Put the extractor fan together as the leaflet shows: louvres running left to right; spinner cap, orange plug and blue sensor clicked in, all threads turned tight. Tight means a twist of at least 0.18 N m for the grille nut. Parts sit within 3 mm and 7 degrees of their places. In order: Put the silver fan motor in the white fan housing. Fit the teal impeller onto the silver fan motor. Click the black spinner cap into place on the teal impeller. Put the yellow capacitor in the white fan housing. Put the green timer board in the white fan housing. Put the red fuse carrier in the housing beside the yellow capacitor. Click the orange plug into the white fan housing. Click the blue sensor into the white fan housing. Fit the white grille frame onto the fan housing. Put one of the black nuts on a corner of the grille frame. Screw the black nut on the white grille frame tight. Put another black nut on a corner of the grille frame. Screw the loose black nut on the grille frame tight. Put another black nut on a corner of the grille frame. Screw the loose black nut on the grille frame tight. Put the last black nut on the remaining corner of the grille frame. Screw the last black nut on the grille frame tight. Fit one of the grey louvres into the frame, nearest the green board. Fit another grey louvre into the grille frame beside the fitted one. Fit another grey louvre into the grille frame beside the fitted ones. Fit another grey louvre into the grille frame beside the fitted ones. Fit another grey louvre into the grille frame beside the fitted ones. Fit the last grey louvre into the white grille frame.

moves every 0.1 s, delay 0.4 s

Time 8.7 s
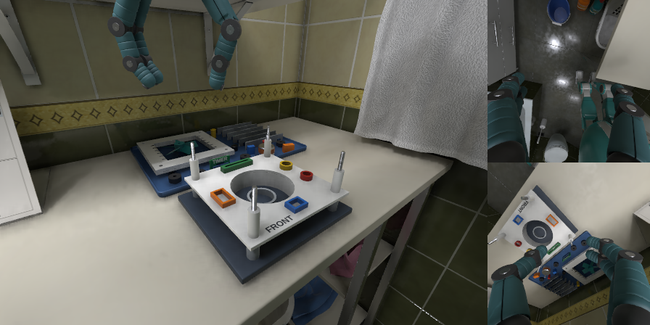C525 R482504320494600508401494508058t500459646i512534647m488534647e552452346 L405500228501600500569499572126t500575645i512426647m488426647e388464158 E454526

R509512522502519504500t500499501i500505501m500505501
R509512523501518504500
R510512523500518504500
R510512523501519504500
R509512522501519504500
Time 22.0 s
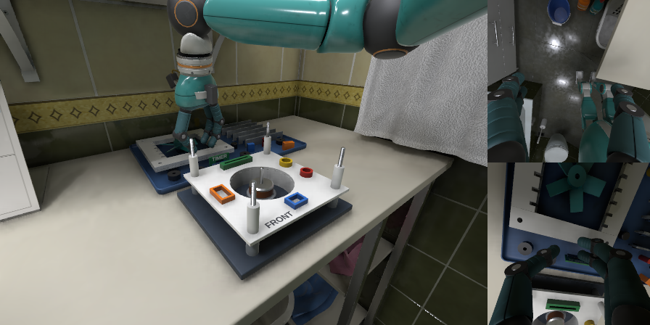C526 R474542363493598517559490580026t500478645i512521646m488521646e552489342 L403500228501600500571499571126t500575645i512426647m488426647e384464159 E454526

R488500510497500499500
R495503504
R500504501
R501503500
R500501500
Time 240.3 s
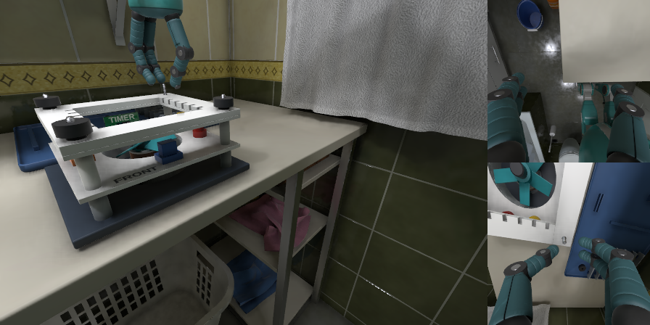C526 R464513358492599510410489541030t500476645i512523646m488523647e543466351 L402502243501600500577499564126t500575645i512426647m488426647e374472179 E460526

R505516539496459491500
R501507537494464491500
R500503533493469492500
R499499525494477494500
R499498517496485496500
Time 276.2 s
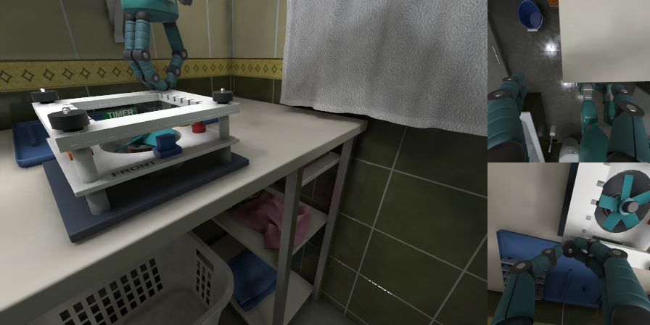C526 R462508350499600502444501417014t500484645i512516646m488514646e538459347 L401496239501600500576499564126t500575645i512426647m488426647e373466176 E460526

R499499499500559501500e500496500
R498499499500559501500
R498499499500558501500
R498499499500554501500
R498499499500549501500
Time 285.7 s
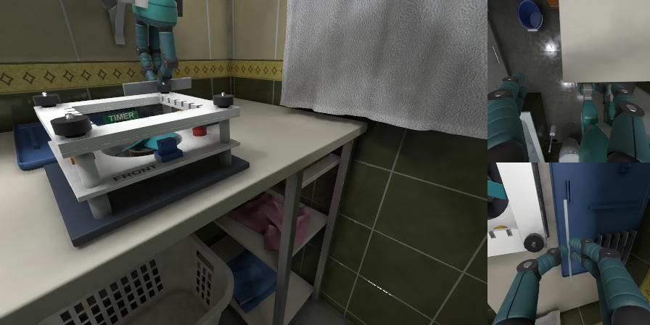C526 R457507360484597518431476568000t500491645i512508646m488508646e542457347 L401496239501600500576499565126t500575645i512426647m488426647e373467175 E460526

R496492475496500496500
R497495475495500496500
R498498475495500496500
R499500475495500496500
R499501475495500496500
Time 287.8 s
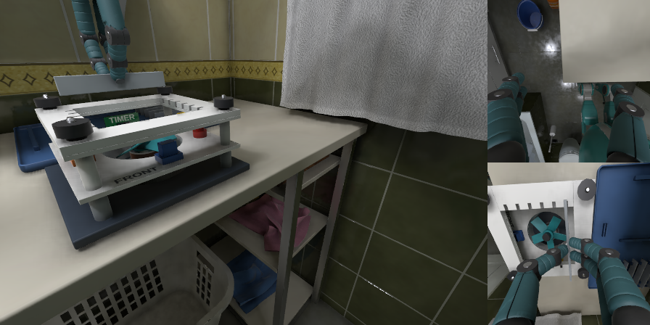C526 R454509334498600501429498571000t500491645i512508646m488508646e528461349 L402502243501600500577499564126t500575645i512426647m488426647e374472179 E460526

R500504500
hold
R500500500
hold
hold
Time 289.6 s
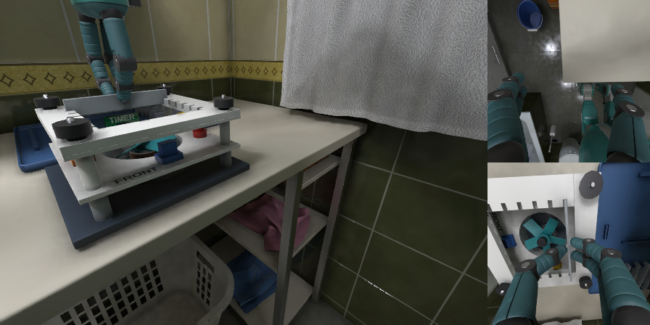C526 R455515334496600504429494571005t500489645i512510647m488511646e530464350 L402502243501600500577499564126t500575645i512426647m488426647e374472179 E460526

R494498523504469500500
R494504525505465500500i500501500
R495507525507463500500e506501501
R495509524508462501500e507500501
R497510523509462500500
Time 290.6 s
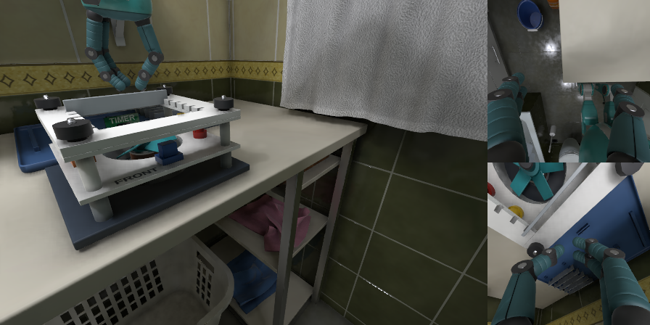C526 R451514353487598514402490483012t500485645i512514647m488514646e532463350 L402503243501600500577499564126t500575645i512426647m488426647e374472179 E460526

R507520524502467493500e502504500
R504515522500470494500e496502500
R502508516500478495500
R502505510500486496500
R501501506
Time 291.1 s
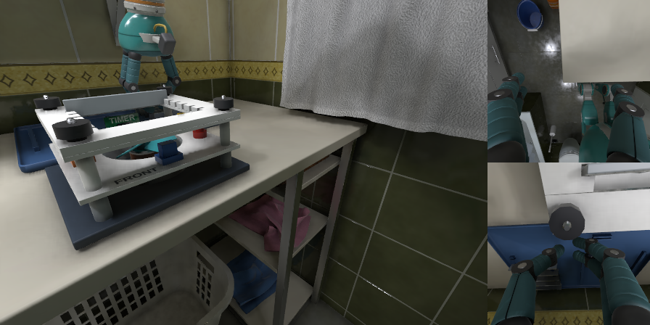C526 R454526365485598515434501425012t500485645i512514647m488514646e537468351 L402503243501600500577499564126t500575645i512426647m488426647e374472179 E460526

R500501502500498500500
hold
hold
hold
B505496500
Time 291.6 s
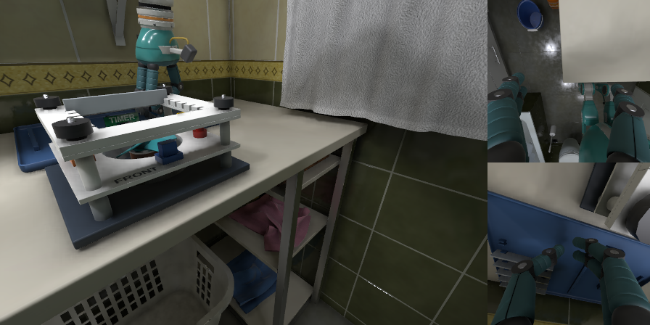C526 R455529372488599511459505409012t500485645i512514647m488514646e535469351 L402502243501600500577499564126t500575645i512426647m488426647e374472179 E460526

B512489500
R500501502 B521480499
B528474499
B532470499
B533469499
B533469499
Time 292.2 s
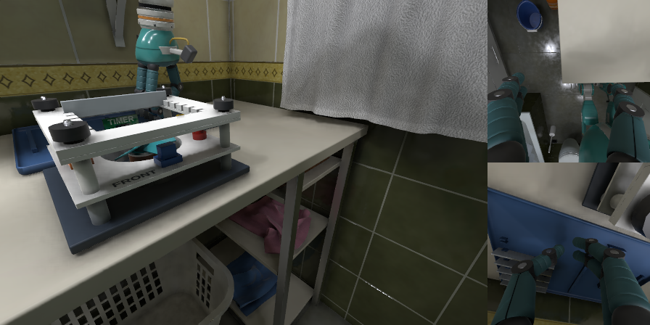C526 R456525369488599511459505409012t500485645i512514647m488514646e537466348 L402499240501600501577499564126t500575645i512426647m488426647e375469177 E460526

B529472499
B524478499
B517485499
B508493499
hold
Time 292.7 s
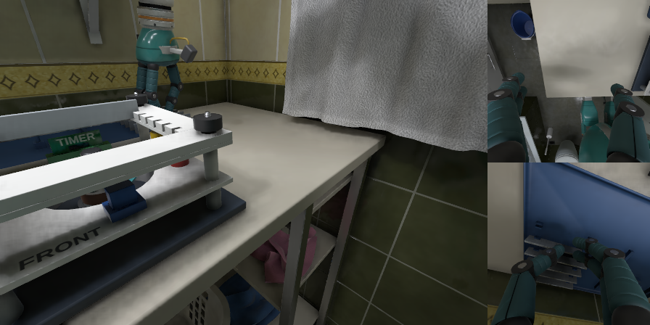C526 R456525371488599511458505409012t500485645i512514647m488514646e537465349 L402498243501600500577499564126t500575645i512426647m488426647e374467179 E460526

hold
hold
hold
hold
hold
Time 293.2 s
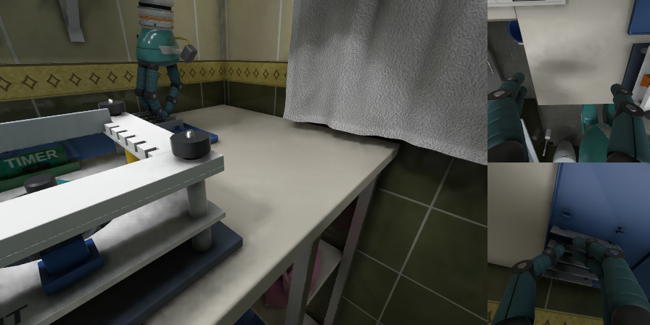C525 R458524374488599510458504409012t500485645i512514647m488514646e538463352 L404497246501600500577499564126t500575645i512426647m488426647e376466182 E460526

hold
hold
hold
E512502
E539504
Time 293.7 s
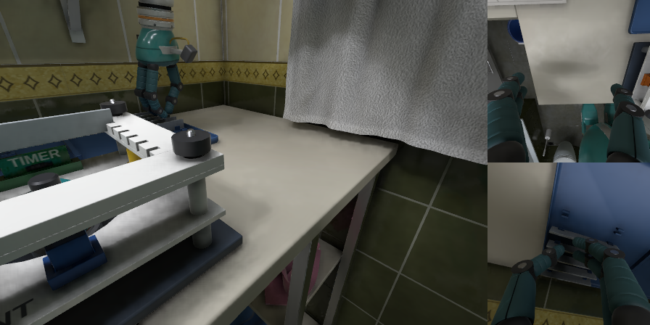C525 R458523374488599511459505409012t500485645i512514647m488514646e538463353 L404497246501600500577499564126t500575645i512426647m488426647e376466182 E460526

E572508
E597510
E603511
E588509
E557506
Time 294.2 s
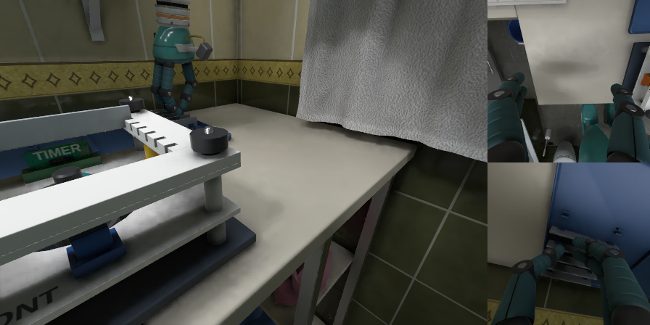C525 R465523376489599511454505411012t500485645i512514647m488514646e544463351 L404497251501600500580499560126t500575645i512426647m488426647e373466189 E465526

hold
hold
hold
hold
hold
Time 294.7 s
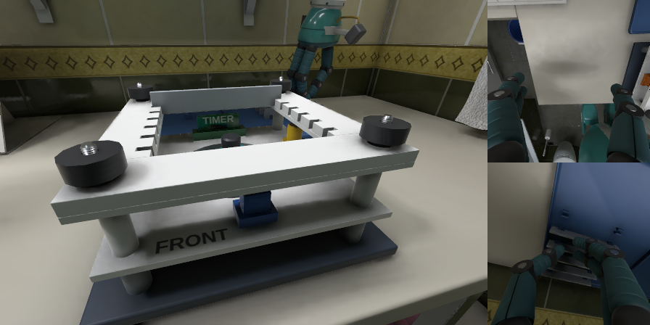C529 R533525370495599515418505442012t500485645i512514647m488514646e592465311 L422498287501600500599499516126t500575645i512426647m488426647e366468245 E491529

hold
R500500499498492500500
R499499499497482500500
R498499498496471499500
R498499496495463498500
R495500495496459498500
R492501494497457497500
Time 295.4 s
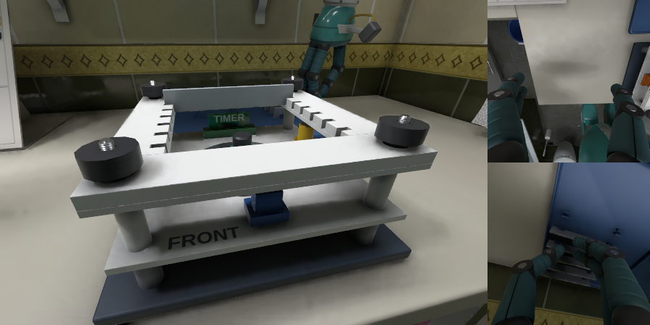C530 R539525369495599514419504442012t500485645i512514647m488514646e595465308 L425498290501600500599499513126t500575645i512426647m488426647e367467250 E492529

R489502494498458495500e486498506
R487502495499460495500e484496507
R488500497499469496500
R491500498500480496500
R496502499500490498500
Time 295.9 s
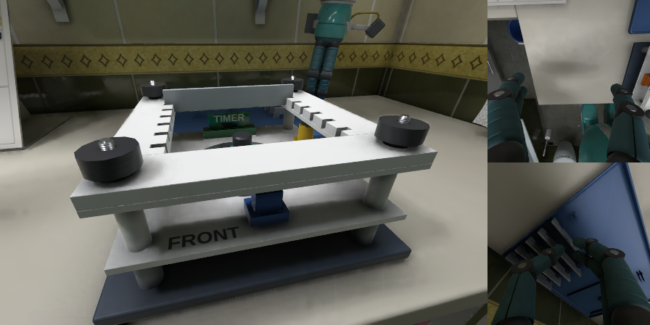C530 R537525366493600503474501404012t500485645i512514647m488514646e591466309 L425498290501600500599499513126t500575645i512426647m488426647e367467250 E492529

R499503500
R500503500
R500502500
R500502500
hold
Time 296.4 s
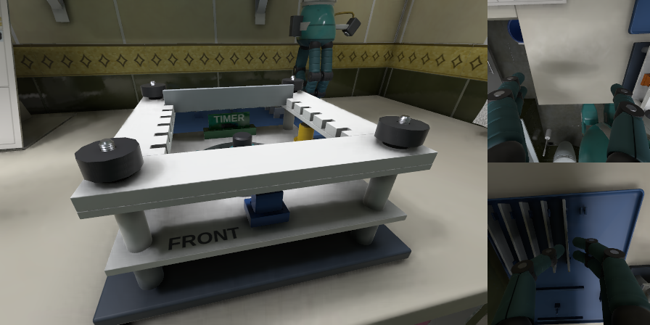C530 R531525365500600500522500403012t500485645i512514647m488514646e585465312 L425498290501600500599499513126t500575645i512426647m488426647e367467250 E492529

hold
hold
R501504502
R501508503
R501510502
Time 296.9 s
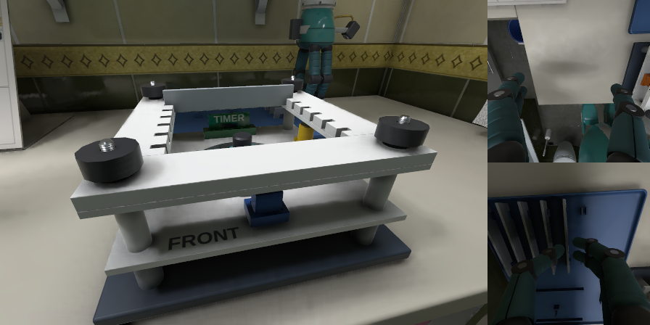C530 R531526365500600500522500403012t500485645i512514647m488514646e585466312 L425498290501600500599499513126t500575645i512426647m488426647e367467250 E492529

R500509500
R500505500
hold
R500500500
Rt500504500i500495500m500496500
Rt500505500
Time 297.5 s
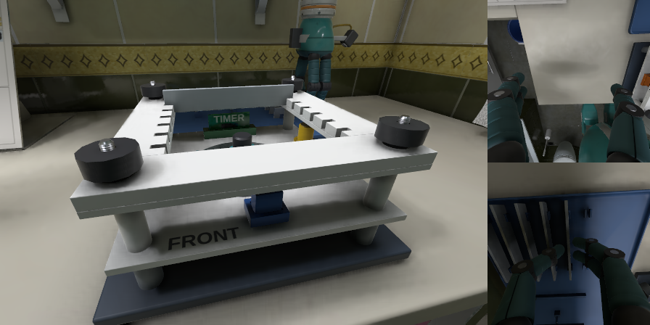C530 R532530365500600500522500403012t500485645i512514647m488514646e585468312 L425498290501600500599499513126t500575645i512426647m488426647e367467250 E492529

Rt500505500i500495500m500496500
Rt500505500i500494500m500495500
Rt500505500i500494500
Rt500500499i500499500m500495500
Rt500504498i500496498m500498499
Rt500509496i500493496m500495497
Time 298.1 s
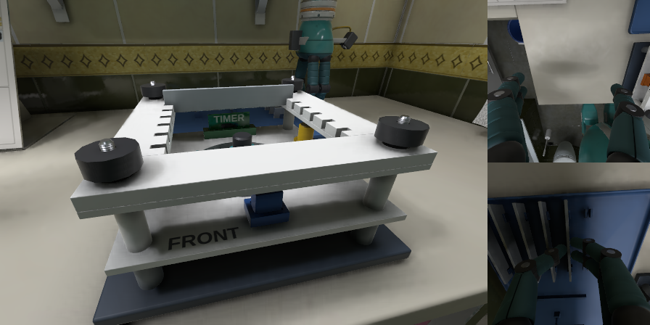C530 R532531365500600500522500403004t500489646i512510647m488510646e585468312 L425498290501600500599499513126t500575645i512426647m488426647e367467250 E492529

R500500500t500513494i500491495m500493496
R500497500i500492496
R500493500t500511495i500491496
R500490500
R499490499501500499500m500492497
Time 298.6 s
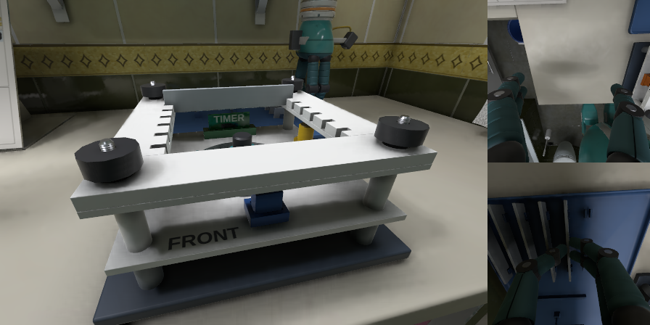C530 R532531365500600500522500403000t500490646i512508647m488508647e585468312 L425498290501600500599499513126t500575645i512426647m488426647e367467250 E492529

R497493492504500499500
R495497483508500500500
R491500474512500498500
R486501467514500496500
R485498464512500495500
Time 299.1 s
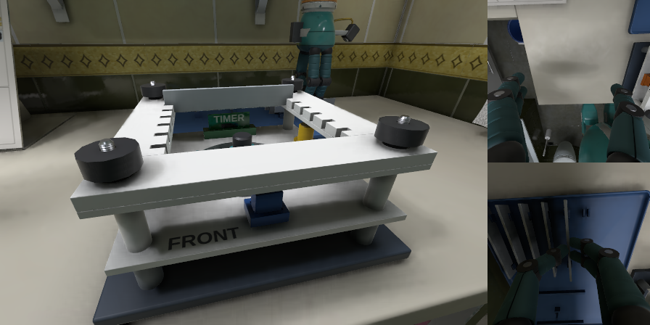C530 R532527365500600500522500402000t500491645i512508647m488508646e585466312 L425498290501600500599499513126t500575645i512426647m488426647e367467250 E492529

R488493464510500494500e500491500
R492486466507500495500
R496480468504500496500
R498475472
R497471476498500499500
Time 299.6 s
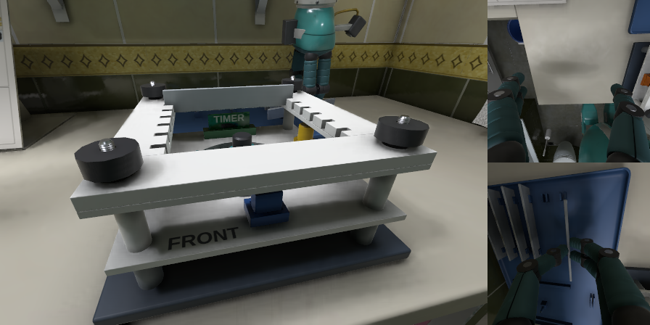C530 R526526351505598521523519405000t500491645i512508647m488508646e592465309 L424498290501600500599499513126t500575645i512426647m488426647e367467250 E492529

R493469479495500501500
R489471480493500502500
R484475479492500503500
R479479477491500503500
R477486475492501503500
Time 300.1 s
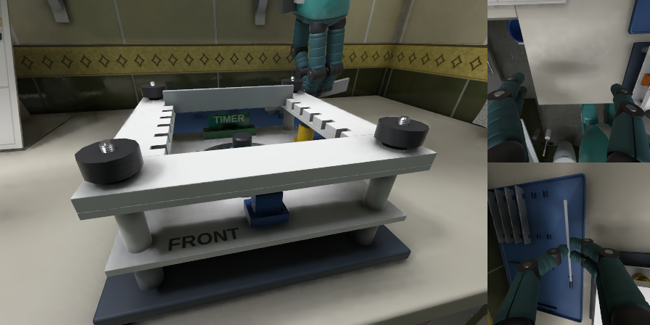C530 R524514335511595528524525406000t500491645i512508647m488508646e592458309 L425498290501600500599499513126t500575645i512426647m488426647e367468250 E492529

R475491474492500503500e482494506
R475496473493500503500
R475499472494500503500
R476502471494500502500
R477502474494500502500
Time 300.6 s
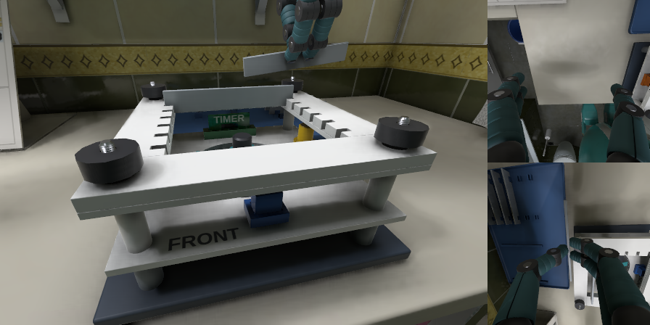C530 R515502322506599515523513404000t500491645i512508647m488508646e586453311 L425498290501600500599499513126t500575645i512426647m488426647e367468250 E492529

R482502479495500502500
R488502486
R494503492499500501500
R498504498499500501500
R500504500
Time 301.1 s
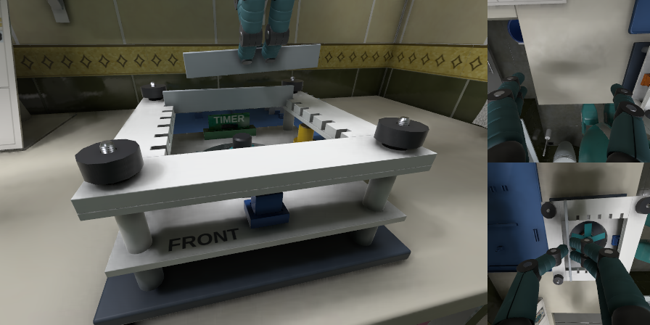C530 R501502307502600503523502403000t500491645i512508647m488508646e574453314 L425498290501600500599499513126t500575645i512426647m488426647e367468250 E492529

R500503500
R500502500
hold
hold
hold
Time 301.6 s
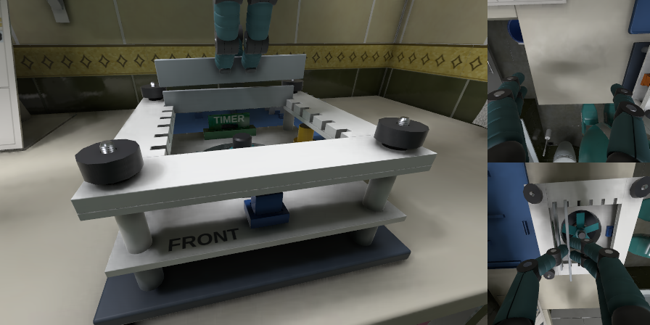C530 R498503303500600500523500403000t500491645i512508647m488508646e571455315 L425498290501600500599499513126t500575645i512426647m488426647e367468250 E492529

R501506499500501501500
R501511498
R501511499501501501500
R500508500
R500506500t500510496m500491496
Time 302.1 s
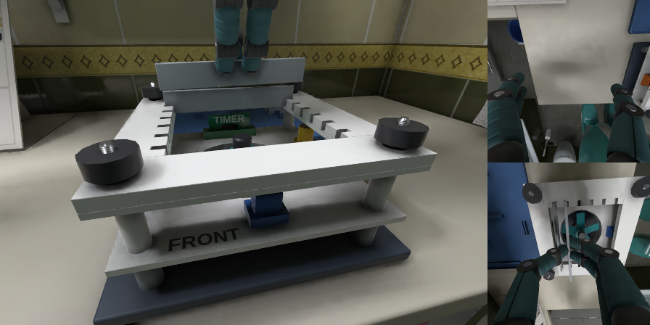C530 R498504303500600500522500403000t500491645i512508647m488508646e571455315 L425498290501600500599499513126t500575645i512426647m488426647e367468250 E492529

R500505500
R500504500
hold
hold
hold
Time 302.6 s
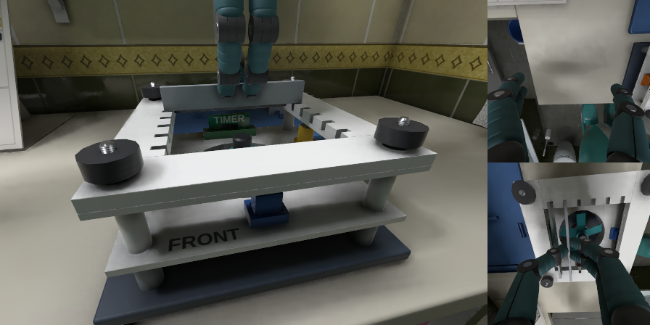C530 R498509302498600501521501402000t500491645i512508647m488508646e573458315 L425498290501600500599499513126t500575645i512426647m488426647e367468250 E492529

R500499500t500505498i500496499m500495498
R500498500t500500499i500499500m500499500
Rt500498500i500501500m500502500
Rt500498500i500503500m500503500
R500500499t500498500m500503500
hold
Ri500502500
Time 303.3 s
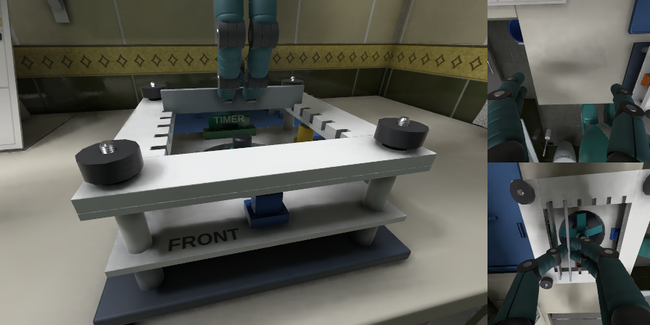C530 R498509302498600501521501402001t500491646i512508647m488508647e573458315 L425498290501600500599499513126t500575645i512426647m488426647e367468250 E492529

Rt500499500
hold
hold
hold
R500493500
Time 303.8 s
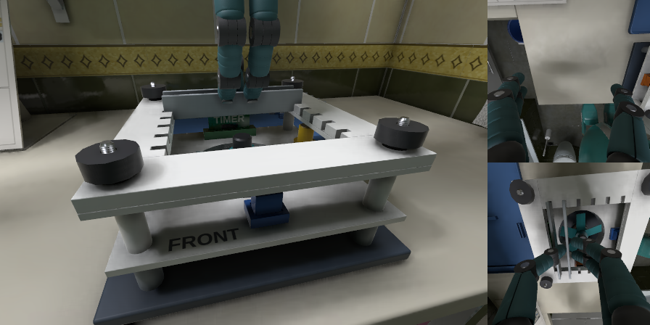C530 R498509302498600501521501402007t500488646i512511647m488511647e573458315 L425498290501600500599499513126t500575645i512426647m488426647e367468250 E492529

R502487501t500498500i500502500m500502500
R511487506501500499500
R521490512502500497500m500502500
R528495517503500496500e522492494
R531499519503500495500e523494493
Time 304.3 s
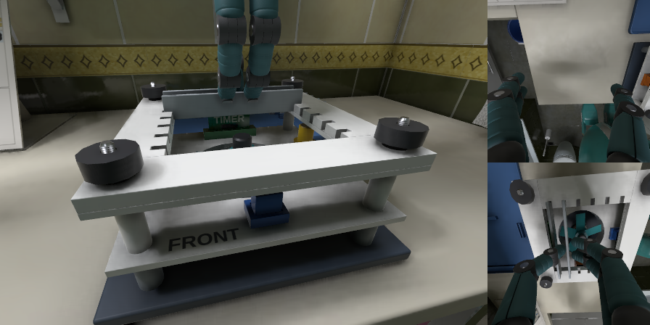C530 R498508302498600501521501402008t500487646i512512647m488512647e572458315 L425498290501600500599499513126t500575645i512426647m488426647e367468250 E492529

R532501520503500494500e524495492
R531503521504500494500
R528509522504500495500
R525514523504499495500
R520519525505500495500
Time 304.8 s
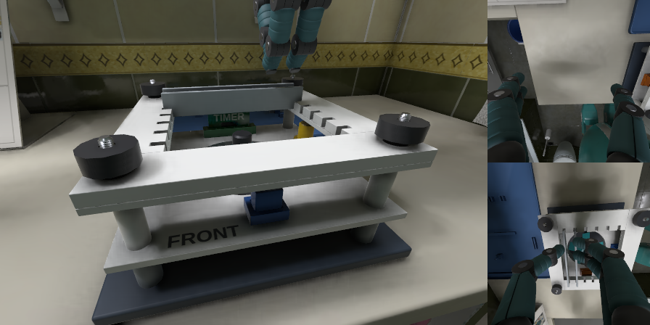C530 R510503309504600505521504402012t500485646i512514647m488514647e582453313 L425498290501600500599499513126t500575645i512426647m488426647e367467251 E492529

R514523525506500496500
R508526526505500497500
R505526527505499499500
R504524528504499500500
R505521531
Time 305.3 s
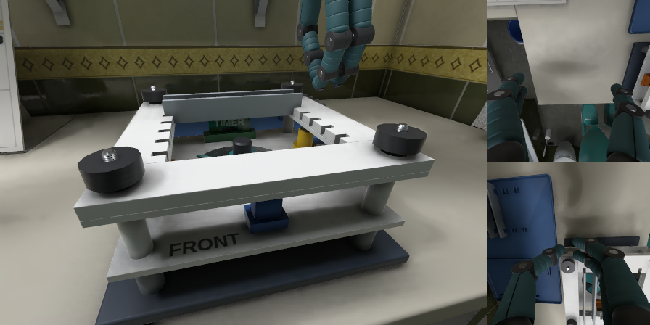C530 R524509323513598512522509403012t500485646i512514647m488514647e591455310 L424498291501600500599499512126t500575645i512426647m488426647e366467252 E492529

R506518533501500501500
R506514534500500503500
R508509535498499504500
R510505537497499504500
R511501537497500505500
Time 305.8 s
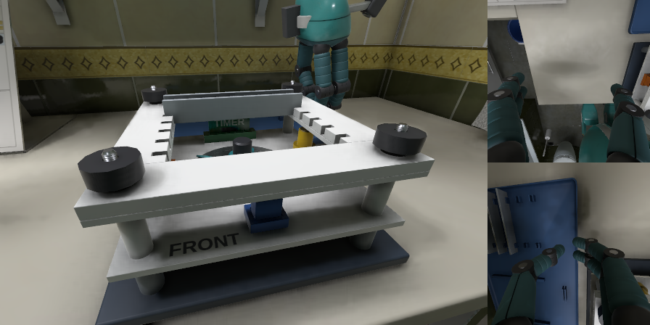C530 R527523338516597519523515404012t500485646i512514647m488514647e591462310 L424498291501600500599499512126t500575645i512426647m488426647e366467252 E492529

R511498536497500505500
R509495536497500504500
R506493535497500503500
R503495528497500501500
R501497519498500499500
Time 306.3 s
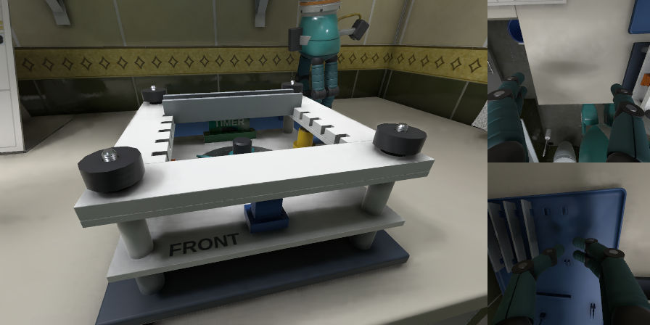C530 R532527358509599515522512403012t500485646i512514647m488514647e591465310 L424498291501600500599499512126t500575645i512426647m488426647e366467252 E492529

R499500510
R500503504
R500504501
hold
R500501499
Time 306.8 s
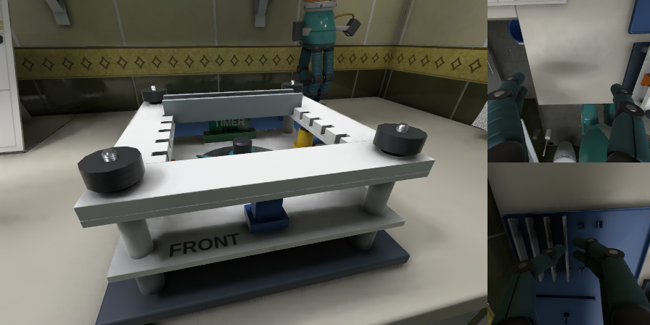C530 R535525374505600508522507403012t500485646i512514647m488514647e582465313 L424498291501600500599499512126t500575645i512426647m488426647e366467252 E492529

hold
R500501500
hold
hold
hold
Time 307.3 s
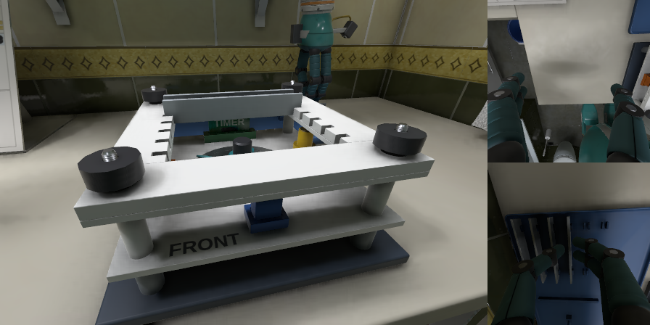C530 R535526375506599509522507403012t500485646i512514647m488514647e581466313 L424498291501600500599499512126t500575645i512426647m488426647e366467252 E492529

R500501501496500503500
R500504502492500505500
R500509502493500504500
R500512501497500502500
R501508500499500501500
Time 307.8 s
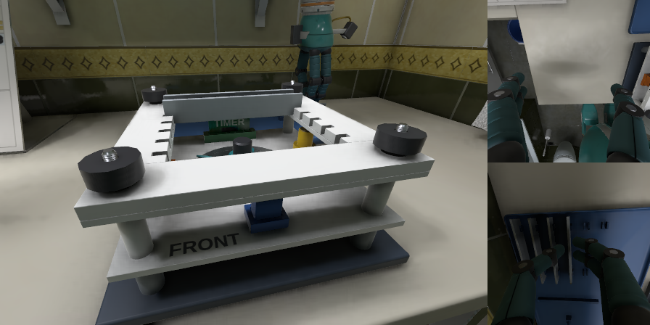C530 R535526375505600508522507403012t500485646i512514647m488514647e581466313 L424498291501600500599499512126t500575645i512426647m488426647e366467252 E492529

hold
hold
Rt500505500i500494500m500495500
Rm500494500
Rt500505500i500494500
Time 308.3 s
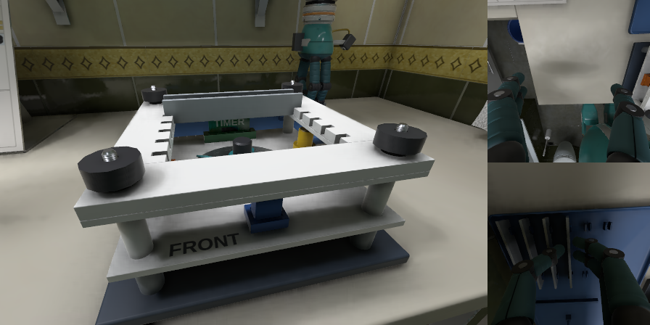C530 R535530375500600500522500402012t500485646i512514647m488514647e578469314 L424498291501600500599499512126t500575645i512426647m488426647e366467252 E492529

Rt500505500i500494500m500494500
Rt500501499i500498499m500498499
R500497500t500505498i500495498m500496498
R500494500t500509495i500492496m500493496
R499491500t500511495i500491496m500492497
R499490499501500500500m500493497
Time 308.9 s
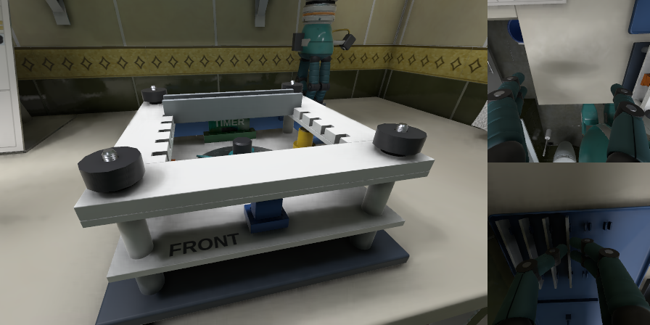C530 R535530375500600500522500402002t500490646i512509648m488509647e578469314 L424498291501600500599499512126t500575645i512426647m488426647e366467252 E492529

R497492492504500500500t500511495i500491496m500492497
R494495484507500500500
R489499474510500500500
R484502468512500499500
R483501465512500498500
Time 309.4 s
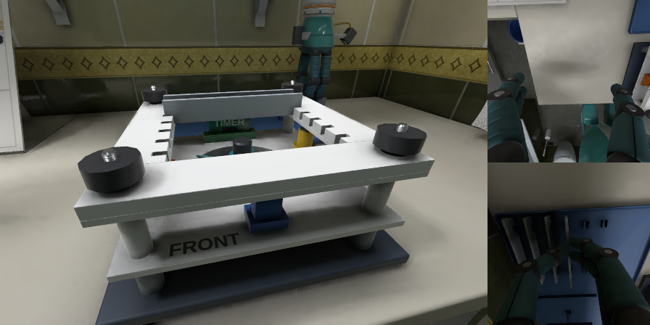C530 R535527375500600500522500402000t500491645i512507647m488508647e579467314 L424498291501600500599499512126t500575645i512426647m488426647e366467252 E492529

R483498464511500497500
R486494464509500496500e503493499
R489490465507500495500e501491500
R492485467505500496500e498490501
R494480469502500497500
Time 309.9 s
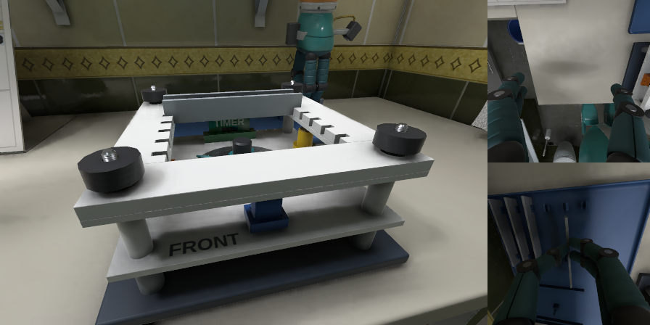C530 R528526361502598520522519404000t500491645i512507647m488508647e591466310 L424498291501600500599499512126t500575645i512426647m488426647e366467252 E492529

R497476472
R497472475497500500500
R495472476494501501500
R491472477493500502500
R487476476492500502500
